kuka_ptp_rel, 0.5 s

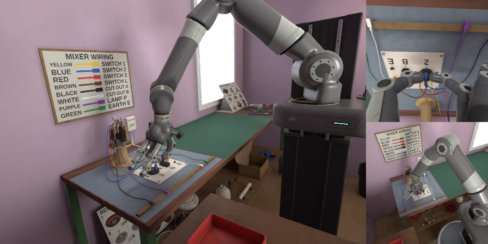R joints 62 41 9 108 -31 30 -46, 369 -462 73, 1 -14 -99, 100 7 0, 9, tips 0 -17 158, 30 124 158, 0 15 160, -30 125 157. Torso joints 790. Base. Camera 865 135 424, -71 -66 -25, -67 74 -7

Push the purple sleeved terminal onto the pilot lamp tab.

PTP_REL {A1 -8.71, A2 -5.50, A3 -8.57, A4 4.63, A5 12.12, A6 -0.74, A7 30.53}
GRIP(8.5)
